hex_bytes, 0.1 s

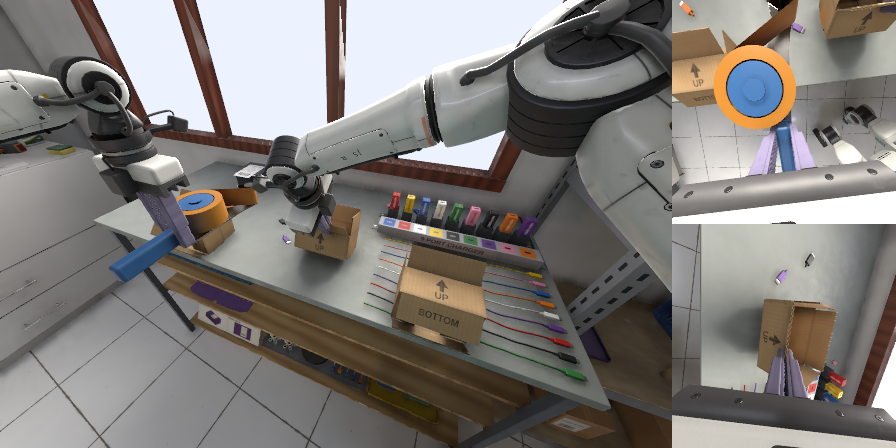R -22 356 441, 18 86 47, 31 -50 80, 2. L -309 294 335, 0 100 1, 94 0 -35, 22. Base. Head -7 38. Camera 479, 0 61 79, 100 0 0

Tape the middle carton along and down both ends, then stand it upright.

7EF7E685671E80A804FFF800800800800800800FFF800800800800800
